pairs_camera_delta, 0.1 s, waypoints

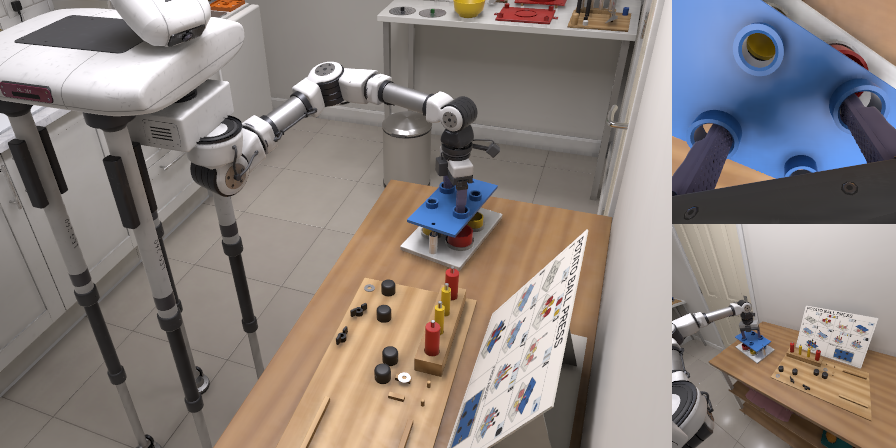R 285 -61 1535, 6 82 57, 15 56 -81, 88. Base. Camera 967, -6 -81 -58

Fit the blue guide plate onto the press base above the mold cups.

position x=+2 y=+1 z=-4 rotation rx=+0.4 ry=-0.2 rz=+0.6 grip=-10 | base forward=+0 left=+0 turn_left=+0.0
